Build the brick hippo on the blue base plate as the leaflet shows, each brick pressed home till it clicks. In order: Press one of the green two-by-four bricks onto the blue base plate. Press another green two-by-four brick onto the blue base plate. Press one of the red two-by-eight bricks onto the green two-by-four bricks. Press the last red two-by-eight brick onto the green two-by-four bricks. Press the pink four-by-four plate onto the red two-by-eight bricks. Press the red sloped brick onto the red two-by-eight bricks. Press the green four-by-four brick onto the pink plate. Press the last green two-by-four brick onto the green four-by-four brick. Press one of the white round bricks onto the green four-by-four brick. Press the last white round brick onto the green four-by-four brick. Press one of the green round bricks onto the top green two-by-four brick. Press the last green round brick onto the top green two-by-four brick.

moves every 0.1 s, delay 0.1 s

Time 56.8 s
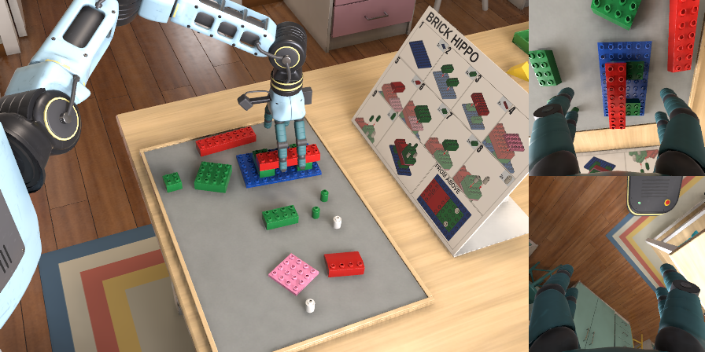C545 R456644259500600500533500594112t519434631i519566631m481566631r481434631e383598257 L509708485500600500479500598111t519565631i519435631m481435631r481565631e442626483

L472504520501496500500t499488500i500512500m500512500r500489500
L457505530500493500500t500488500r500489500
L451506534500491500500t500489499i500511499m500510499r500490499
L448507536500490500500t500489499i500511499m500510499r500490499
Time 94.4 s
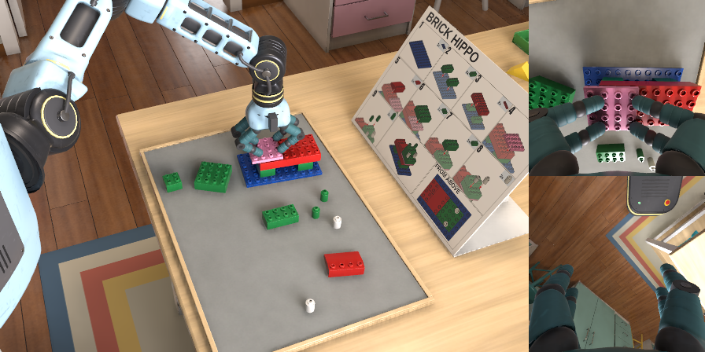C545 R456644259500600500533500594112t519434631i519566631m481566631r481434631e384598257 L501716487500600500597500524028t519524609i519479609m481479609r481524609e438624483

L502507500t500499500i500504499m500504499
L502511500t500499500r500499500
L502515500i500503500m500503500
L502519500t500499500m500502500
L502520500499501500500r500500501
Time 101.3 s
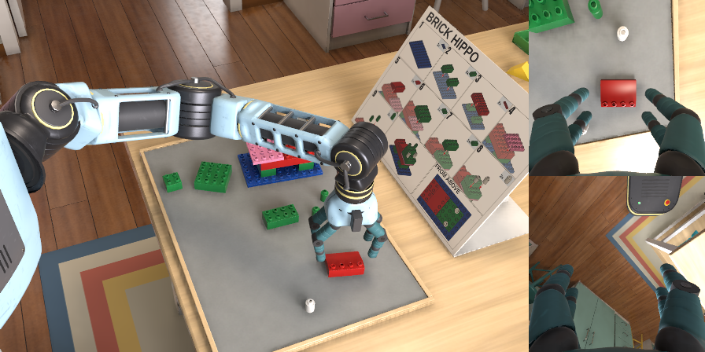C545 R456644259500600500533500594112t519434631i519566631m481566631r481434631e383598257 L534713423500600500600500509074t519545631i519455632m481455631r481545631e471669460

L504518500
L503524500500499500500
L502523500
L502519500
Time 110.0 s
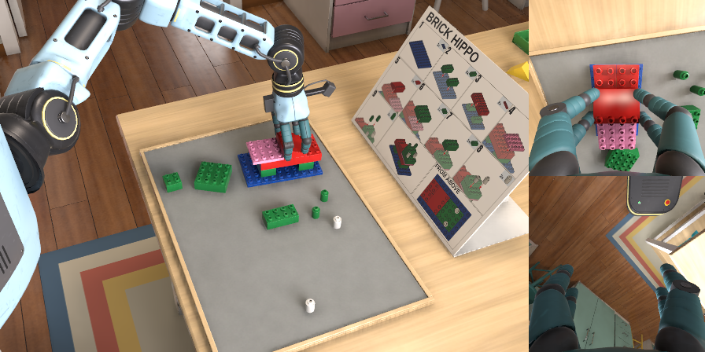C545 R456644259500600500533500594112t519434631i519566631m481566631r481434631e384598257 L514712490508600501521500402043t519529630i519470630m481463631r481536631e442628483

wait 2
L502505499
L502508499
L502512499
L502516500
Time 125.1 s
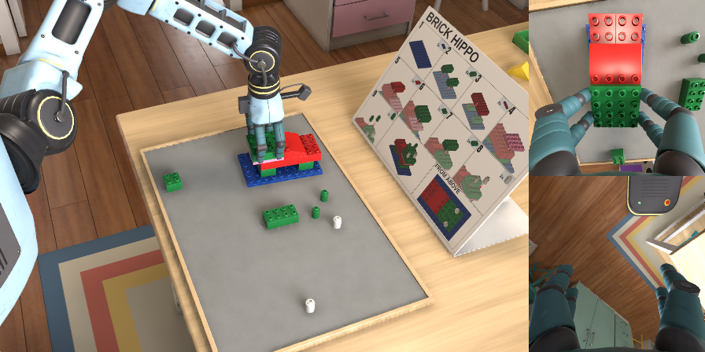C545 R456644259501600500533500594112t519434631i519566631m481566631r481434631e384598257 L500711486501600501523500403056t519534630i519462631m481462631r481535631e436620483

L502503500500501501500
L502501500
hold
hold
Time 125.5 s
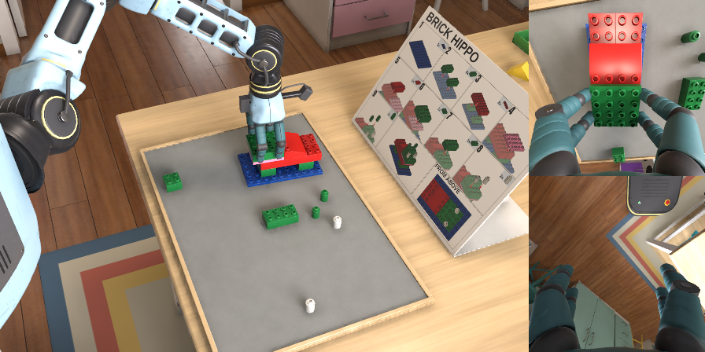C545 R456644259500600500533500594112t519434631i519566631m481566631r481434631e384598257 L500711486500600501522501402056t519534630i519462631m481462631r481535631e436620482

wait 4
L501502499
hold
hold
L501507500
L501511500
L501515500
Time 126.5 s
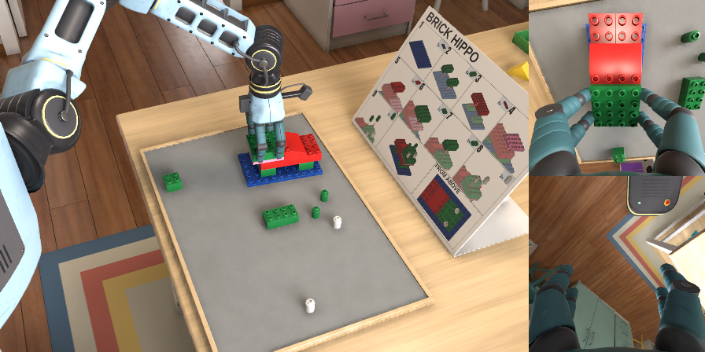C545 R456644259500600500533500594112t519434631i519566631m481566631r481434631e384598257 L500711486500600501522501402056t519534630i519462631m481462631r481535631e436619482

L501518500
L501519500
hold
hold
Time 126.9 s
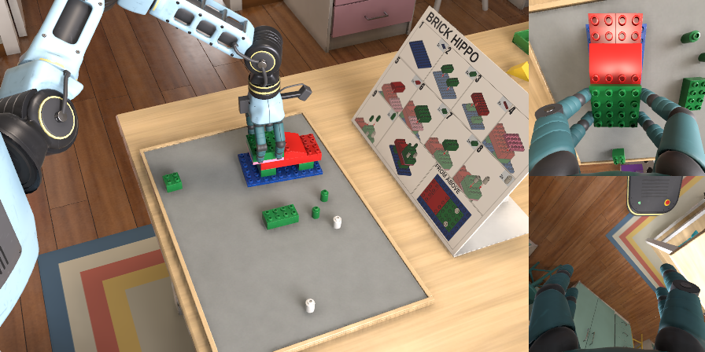C545 R456644258501600500533499594112t519434631i519566631m481566631r481434631e384598257 L500711486501600501522501402056t519534630i519462631m481462631r481535631e436620483

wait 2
L501520500
L501521500
L501521500498500501500
hold
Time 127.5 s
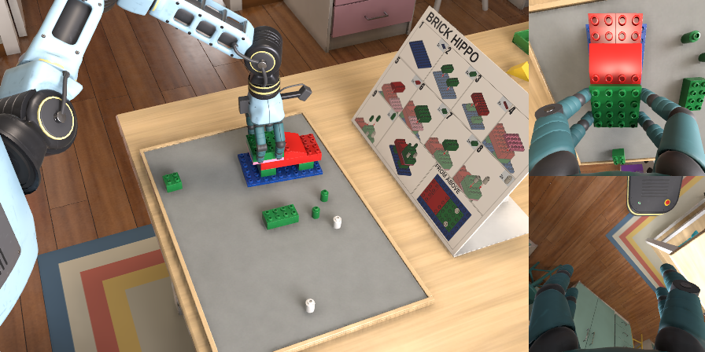C545 R456644258501600500533499594112t519434631i519566631m481566631r481434631e384598257 L500711486501600501522501402056t519534630i519462631m481462631r481535631e436620483

L502521500499500502500
L502521500501500502500
L501521500501500501500
L501521500500500500500
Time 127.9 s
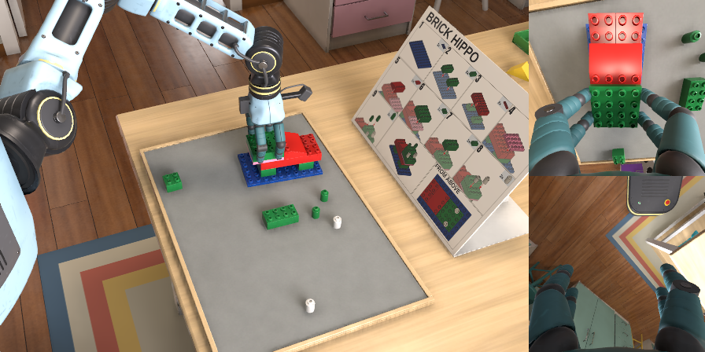C545 R455644258501600500533499594112t519434631i519566631m481566631r481434631e384598257 L500711486501600502522502403056t519534630i519462631m481462631r481535631e437621483

L501521500498500501500
L501520500498500503500
L501516500
L501511500499500501500
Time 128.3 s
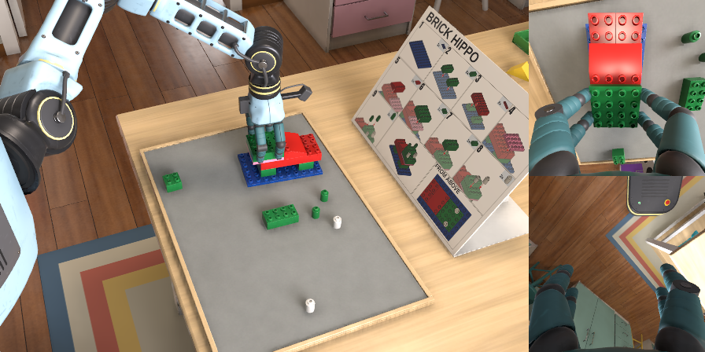C545 R456644259501600500533499594112t519434631i519566631m481566631r481434631e384598257 L500711486500600501522501403056t519534630i519462631m481462631r481535631e437621483

L501506500
L501503500
L501502500
L501502500500500500500
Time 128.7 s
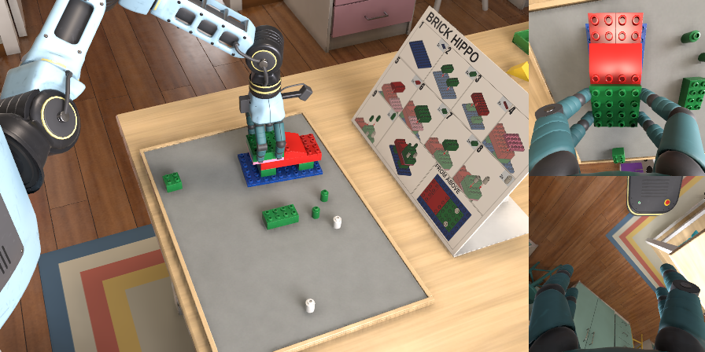C545 R456644259500600500533500594112t519434631i519566631m481566631r481434631e384598257 L500711486500600501522501402056t519534630i519462631m481462631r481535631e436620482

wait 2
Lt499475493i500540487m500540487r500462487
Lt500491499i500515498m500514498r500486498
L502501499t500501500i500499500m500499500r500501500
L502498499t500503500i500497500m500497500r500503500
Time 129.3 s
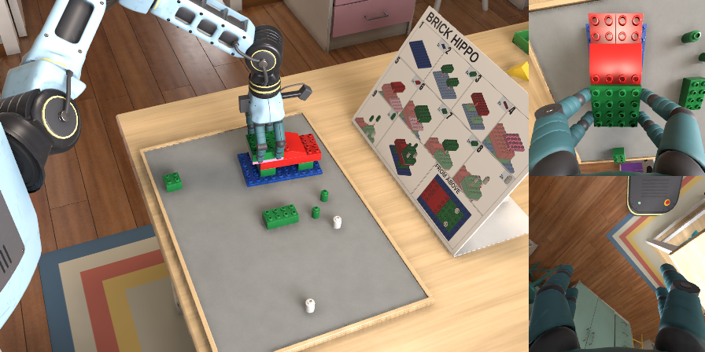C545 R456644259500600500533500594112t519434631i519566631m481566631r481434631e384598257 L500711486500600501522501403058t519535630i519461631m481461631r481536631e436619482

L502484497t500505500i500495500m500495500r500505500
L503471492t500511500i500491500m500491500r500510500
L507470475500499500500t500509501
L510481458500497501500i500498500m500497500r500506500
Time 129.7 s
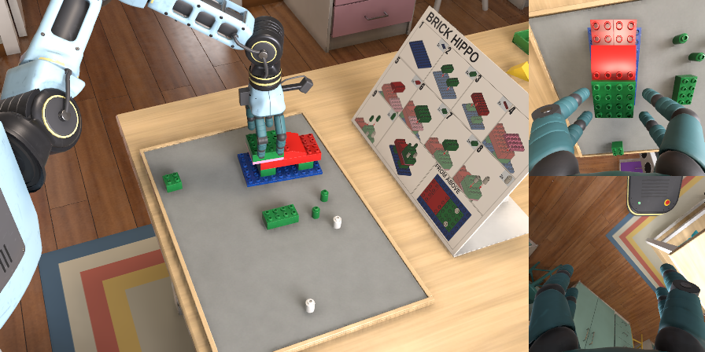C545 R456644260500600500533500594112t519434631i519566631m481566631r481434631e384598257 L500704485501600501522501403073t519543630i519454631m481455631r481543631e434617482

L513500445499496501500t500501500r500502500
L515514441499496501500m500502500
L515523440499496500500t500499500
L514526442499497500500
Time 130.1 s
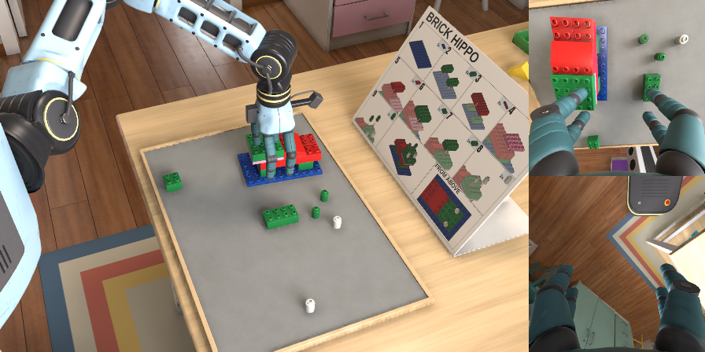C545 R456644259500600500533500594112t519434631i519566631m481566631r481434631e384598257 L504703466500600501527501404076t519546631i519454631m481453631r481546631e438617481

L511527452499497500500
L509526466
L506519481
hold
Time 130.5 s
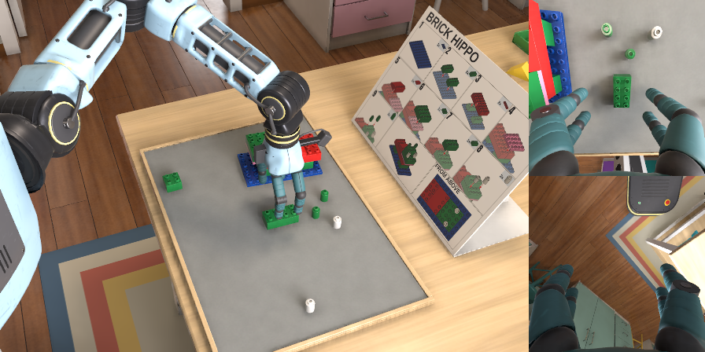C545 R456644259500600500533500594112t519434631i519566631m481566631r481434631e384598257 L507712451499600500530500405076t519546631i519454631m481454631r481546631e446628482

L503504496
hold
hold
hold
hold
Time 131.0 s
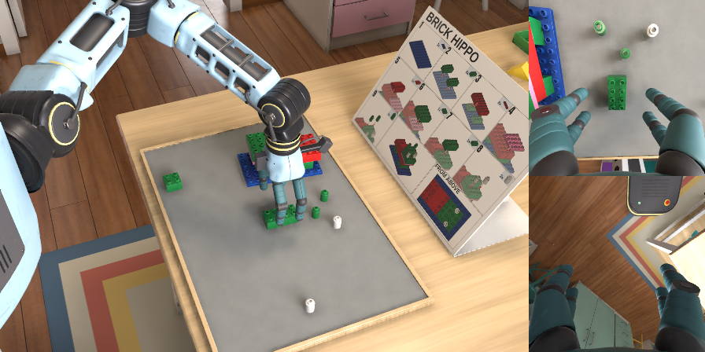C545 R456644259500600500533500594112t519434631i519566631m481566631r481434631e383598257 L507713450500600500530500405076t519546631i519454631m481454631r481546631e447630482

L502509499t500488500i500512500m500512500r500488500
L502516499
L502522499t500488500i500512500m500512500r500488500
L502522499t500495500i500505500m500505500r500495500
L502519499t500496500i500505500m500505500r500495500
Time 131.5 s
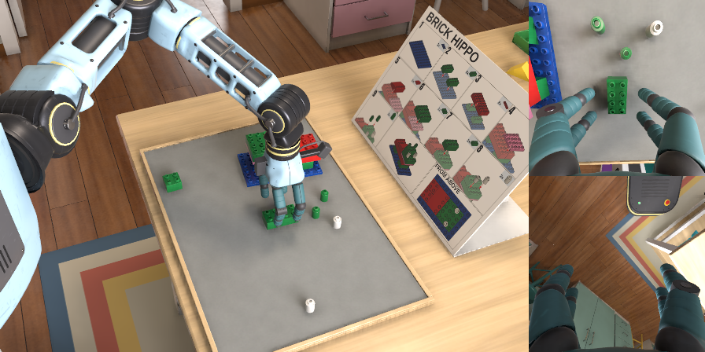C545 R456644259500600500533500594112t519434631i519566631m481566631r481434631e383598257 L507717450500600500530500405054t519534631i519464631m481464631r481536631e448633482

L502515499t500497499i500505499m500505499r500495499
Lt500488497i500518496m500518496r500482496
Lt500496499i500507499m500506499r500493499
Lt500502501i500498501m500498501r500502501
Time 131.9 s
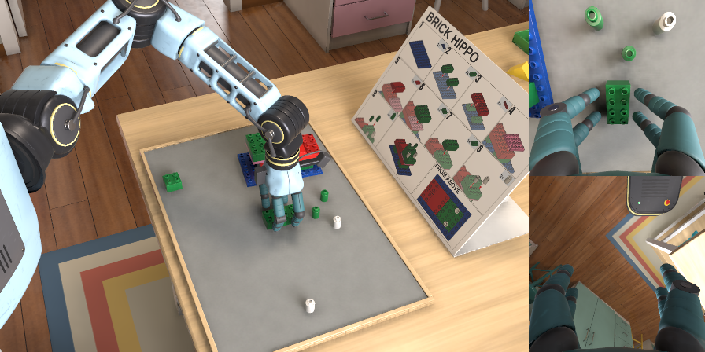C545 R456644259500600500533500594112t519434631i519566631m481566631r481434631e383598257 L507722450500600500530500405040t519528630i519472630m481472630r481528630e449636482

hold
hold
L503502498t500494500i500506500m500506500r500494500
L503503498t500488500i500512500m500512500r500488500
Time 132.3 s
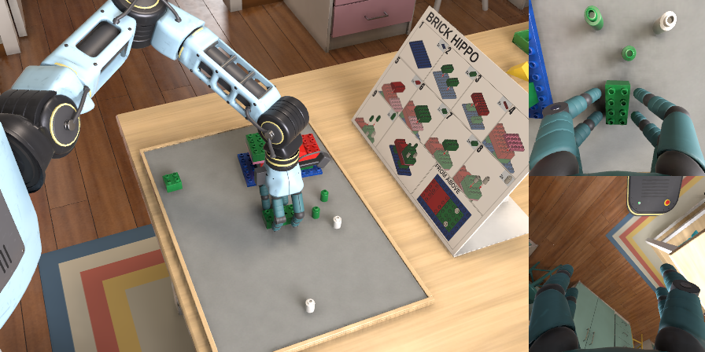C545 R456644259500600500533500594112t519434631i519566631m481566631r481434631e383598257 L507722450500600500530500405042t519530631i519471631m481471631r481529631e449636482

Lt500488500i500512500m500512500r500488500
L502500499500499500500t500497500i500506499m500505499r500494499
L502481500501496500500t500487495i500523491m500522491r500478491
L502461502501490500500t500475487i500538478m500538478r500463478
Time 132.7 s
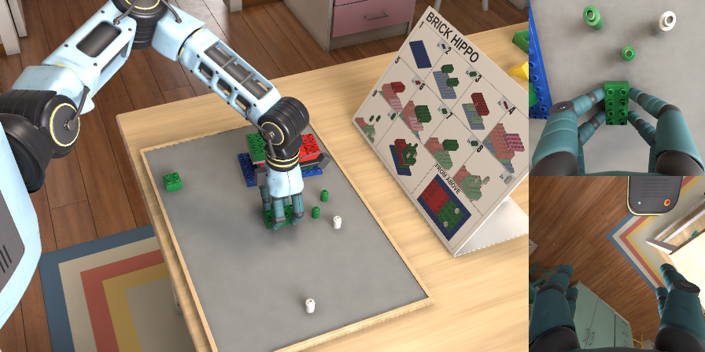C545 R456644259500600500533500594112t519434631i519566631m481566631r481434631e383598257 L507723450500600500531500405028t519522632i519478632m481477632r481522632e449636482

L501449511500477500500t500470484i500544471m500544471r500456471
L500452521500462500500
L499464532500452500500r500458472
L498476539500449501500t499473486
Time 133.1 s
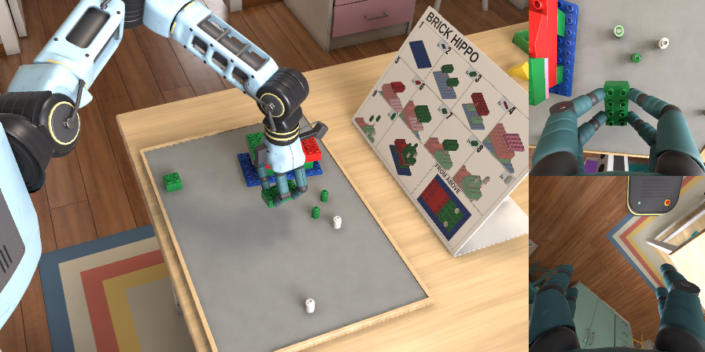C545 R456644259500600500533500594112t519434631i519566631m481566631r481434631e384598257 L507708454501600500552500415024t519520630i519479631m481479631r481520631e445624481

L498487543500449501500
L498492545500448501500
L498495547501448501500
L497497548501450501500
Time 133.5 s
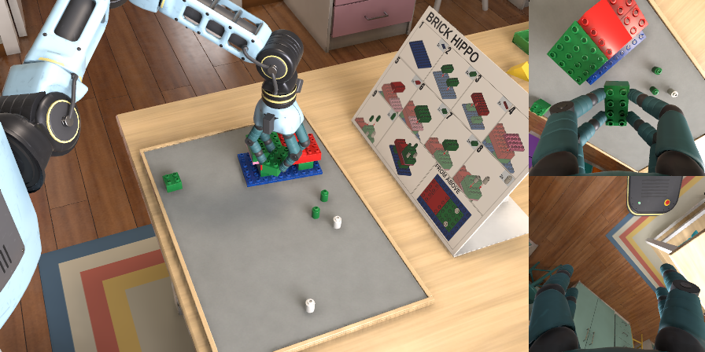C545 R456644259500600500533500594112t519434631i519566631m481566631r481434631e384598257 L505701468500600500593500462024t518520630i519479631m481479631r481520631e440616480

L497503545501458501500
L498509539501467500500
L499509525501480500500
hold
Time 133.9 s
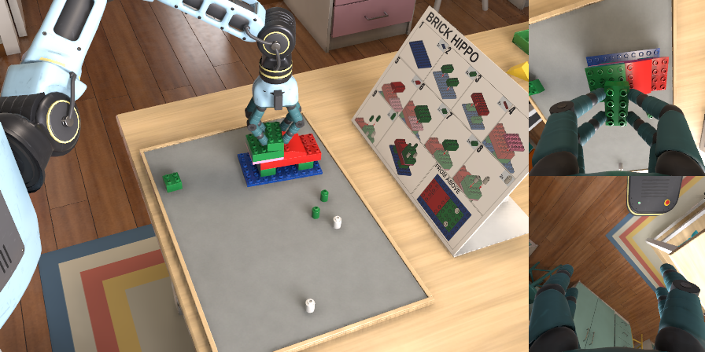C545 R456644259500600500533500594112t519434631i519566631m481566631r481434631e384598257 L504701484499600499599501515024t518520630i519479631m481479631r481520631e439614479

hold
L502501499
L502501499
L502502500
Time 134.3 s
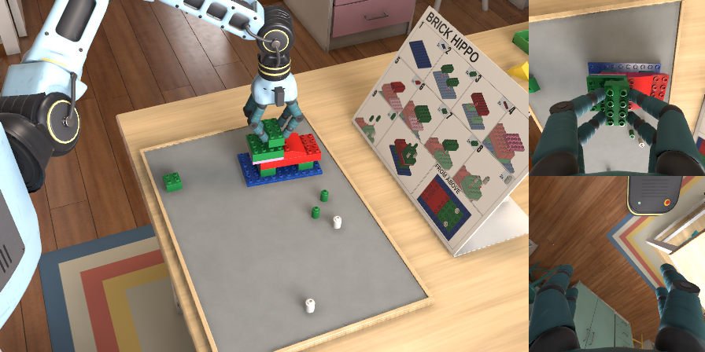C545 R456644259500600500533500594112t519434631i519566631m481566631r481434631e384598257 L504702487499600500597501524024t518520630i519479631m481479631r481520631e439614479

L502503500
L501505500
L501506499500500501500
L501506499
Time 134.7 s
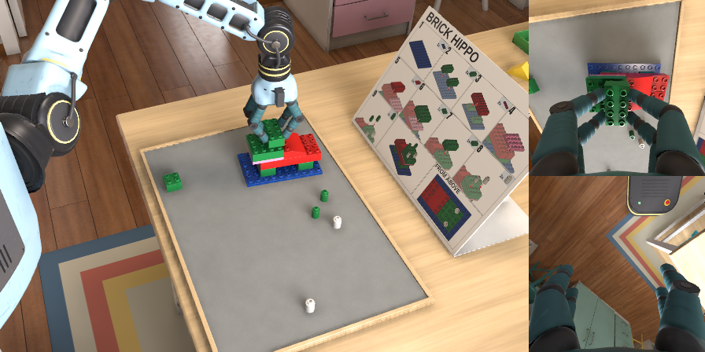C545 R456644259500600500533500594112t519434631i519566631m481566631r481434631e384598257 L504703488499600500597501523024t518520630i519479631m481479631r481520631e439614479

L502506499
L502506499
hold
hold
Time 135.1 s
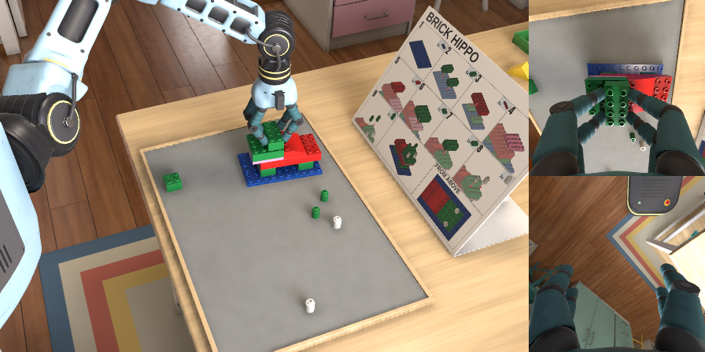C545 R456644259500600500533500594112t519434631i519566631m481566631r481434631e384598257 L503705488498600500597502524024t518520630i519479631m481479631r481520630e440615480

hold
L502507499
L502511499
L501515499
L502518500
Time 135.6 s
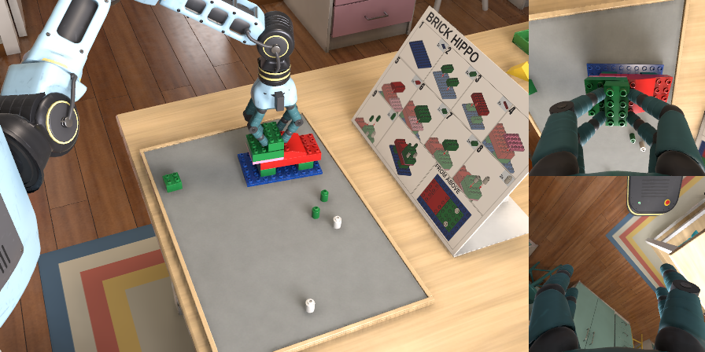C545 R456644259500600500533500594112t519434631i519566631m481566631r481434631e384598257 L503705488499600500597501524024t518520630i519479631m481479631r481520630e440616480

L502518500
L502515500
L502509500
L502503500
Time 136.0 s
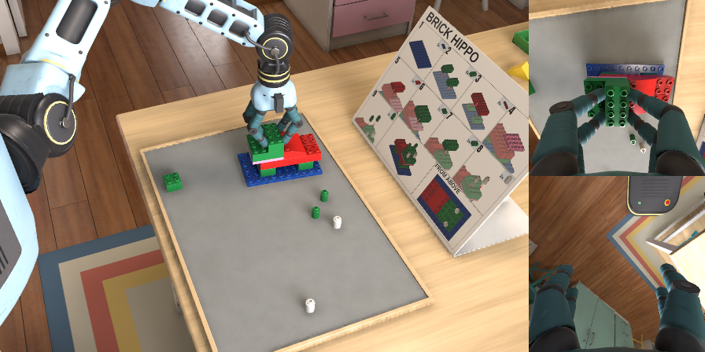C545 R456644259501600500533500594112t519434631i519566631m481566631r481434631e384598257 L503706488499600500597501524024t518520629i519480630m481480630r481520630e440617480

L502501499
hold
hold
hold
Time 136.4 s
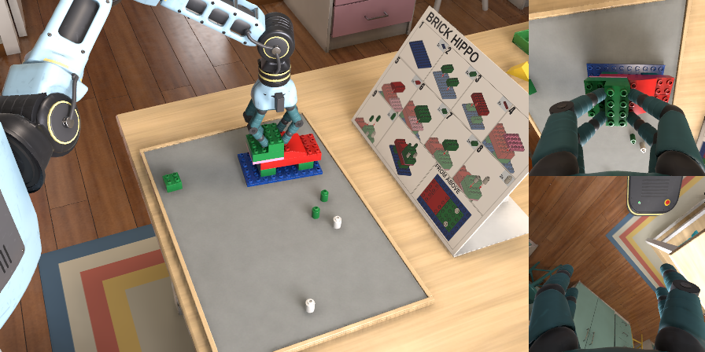C545 R456644259500600500533500594112t519434631i519566631m481566631r481434631e384598257 L503706488499600499597502524024t518520630i519480631m481480630r481520630e440616480

hold
Lt500478491i500534482m500534482r500466482
L502501500t500492498i500513496m500513496r500487496
L502500500t500501500i500499500m500499500r500501500
L502498499t500503500i500497500m500497500r500503500
L505485494500501500500t500505500i500496500m500496500r500505500
L510474486500504500500t500506501i500493500m500494500r500507500
L520476470500515500500e496495499
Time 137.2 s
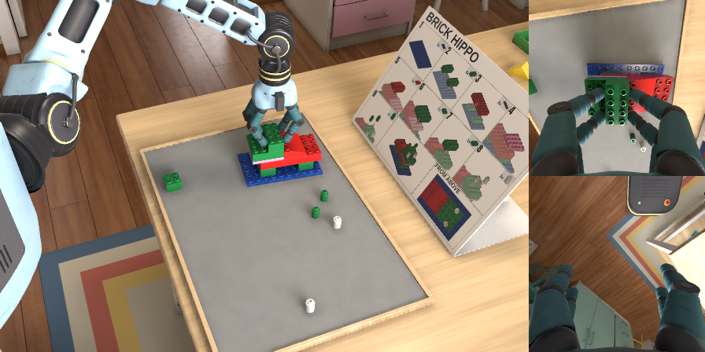C545 R456644259500600500533500594112t519434631i519566631m481566631r481434631e384598257 L504704487498600499597502523031t518524630i519476631m481476631r481524631e440615480

L529490455501527500500i500496500
L536504445500537500500
L538512444500541500500
L534514451499538499500
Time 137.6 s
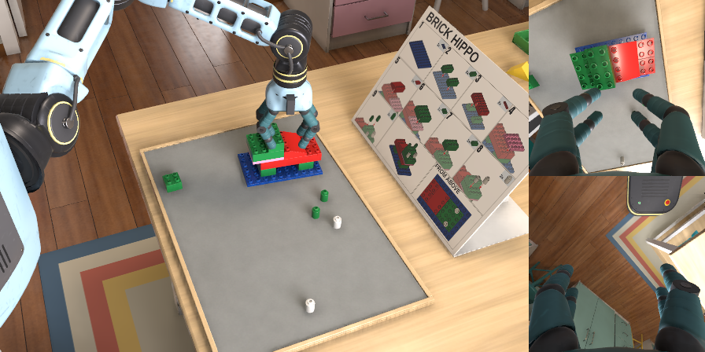C545 R456644259500600500533500594112t519434631i519566631m481566631r481434631e384598257 L511698474499600500600501497041t518529631i519471631m481471631r481529631e444619480

L528512460499531498500
L524510466500526498500e514519498
L522509470500524499500e516505493
L524513468500525500500
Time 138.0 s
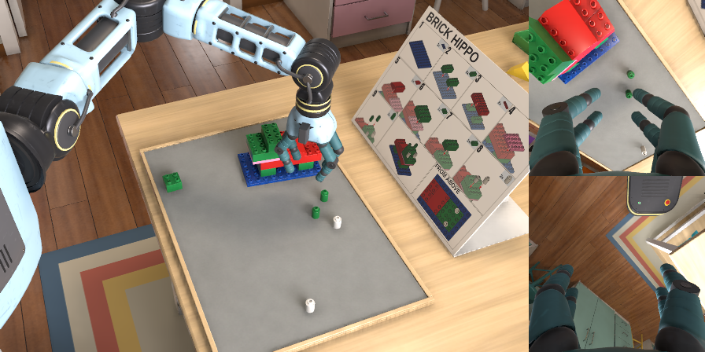C545 R456644259500600500533500594112t519434631i519566631m481566631r481434631e383598257 L520702460500600500591500458041t518529631i519471631m481471631r481529631e452633481

L528516462500528500500
L527522463500527500500
L521528471499522499500
L513528482499515499500
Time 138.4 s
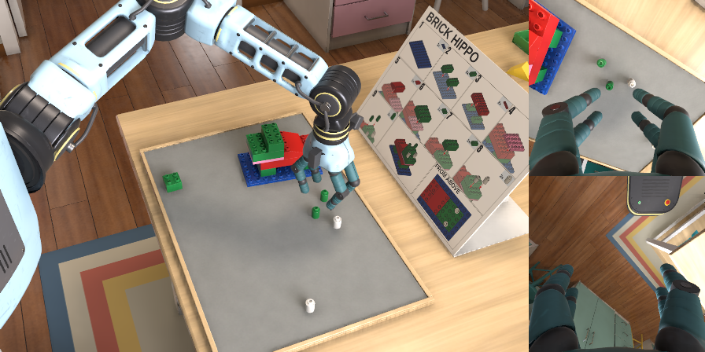C545 R456644259500600500533500594112t519434631i519566631m481566631r481434631e383598257 L527707448499600501572502431041t518529631i519471631m481471631r481529631e464626471

hold
L504508498
hold
L503502500
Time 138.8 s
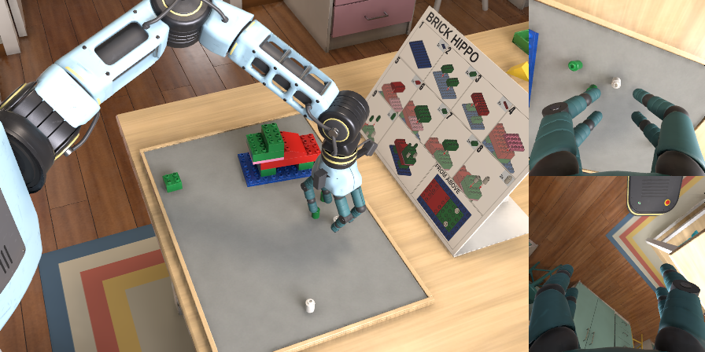C545 R456644259500600500533500594112t519434631i519566631m481566631r481434631e383598257 L530714443499600501562501422041t518529631i519471631m481471631r481529631e469626466

hold
L503502500500500500500e490506511
Le488513515
Le486520518
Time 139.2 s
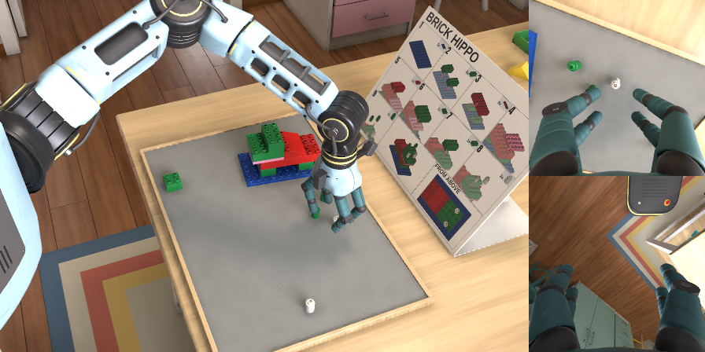C545 R456644259500600500533500594112t519434631i519566631m481566631r481434631e383598257 L530714443500600501562500422041t518529631i519471631m481471631r481529631e469627467

L502502500e486523518
L502502500500500500500e486524517
Le487522515
Le488519513
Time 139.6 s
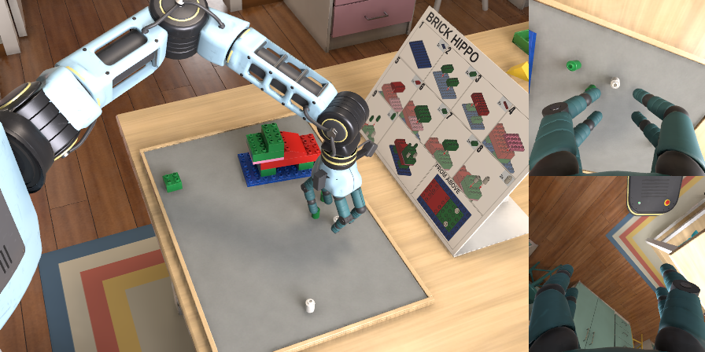C545 R456644259500600500533500594112t519434631i519566631m481566631r481434631e383598257 L530714443500600501562500422041t518529631i519471631m481471631r481529631e467634470

hold
hold
hold
hold
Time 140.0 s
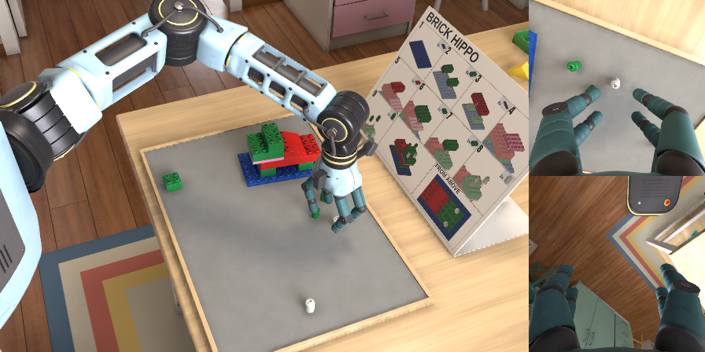C545 R456644259500600500533500594112t519434631i519566631m481566631r481434631e383598257 L530714443500600501562500422041t518529631i519471631m481471631r481529631e466638472

L501503501t500495500i500505500m500505500r500496500
L500504502499500500500
L500508502t500495500i500505500r500496500
L501511501t500496500i500505500m500505500r500496500e495499504
L502512500i500504500r500496500
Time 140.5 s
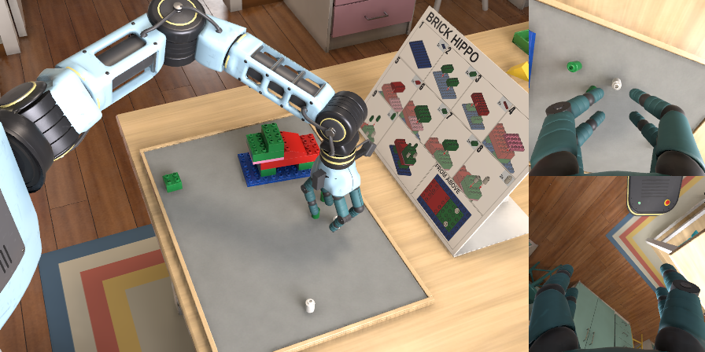C545 R456644259500600500533500594112t519434631i519566631m481566631r481434631e383598257 L530715444500600500562500422032t518524631i519475631m481475631r481526631e466638472

L502510500t500499500i500501500m500501500r500499500
L501513500t500495499i500508498m500508498r500492498e496497503
L501517500t500499500i500501500m500501500r500498500
L502517500t500496499i500507498m500507498r500494499
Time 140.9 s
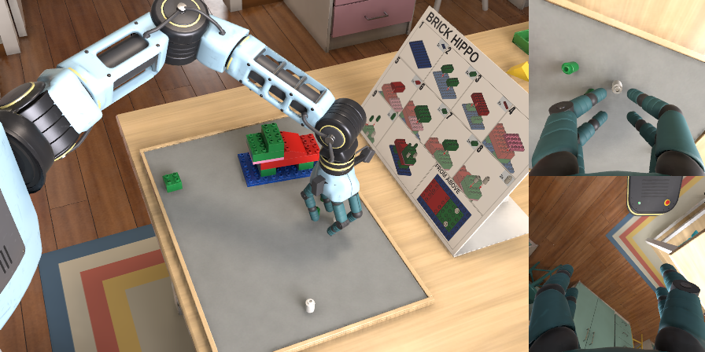C545 R456644259500600500533500594112t519434631i519566631m481566631r481434631e383598257 L530719444500600500562500422023t518520631i519480630m481481630r481521630e467637471

L502515500t500502501i500498501m500498501r500501501
Le495498504
hold
hold
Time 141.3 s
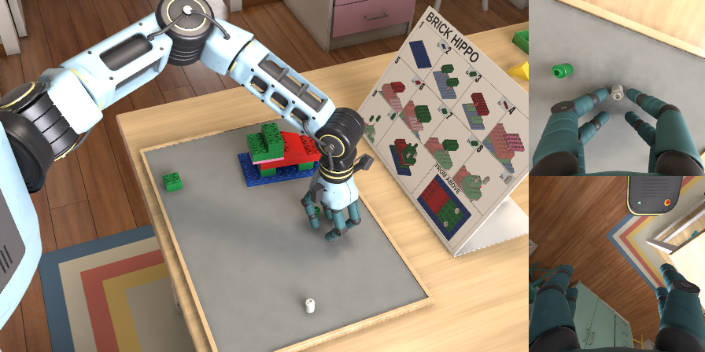C545 R456644259500600500533500594112t519434631i519566631m481566631r481434631e383598257 L530723444500600500562500422023t518521631i519481631m481481631r481520631e469636469

hold
Li500499500m500499500
Lt500494500i500505500m500505500r500496500
hold
L502502500t500494500i500505500r500496500
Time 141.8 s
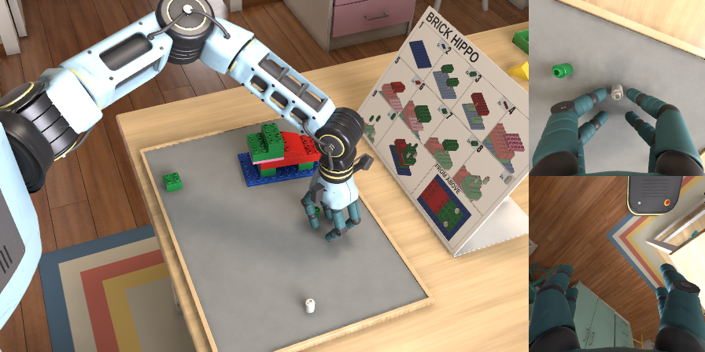C545 R456644259500600500533500594112t519434631i519566631m481566631r481434631e383598257 L530723444500600500562500422020t518518632i519481631m481481631r481519631e469635469

Lt500494500i500505500m500505500r500496500
Lt500494500i500505500m500505500r500496500
Lt500499499i500501500r500496500
Lm500505500r500496500
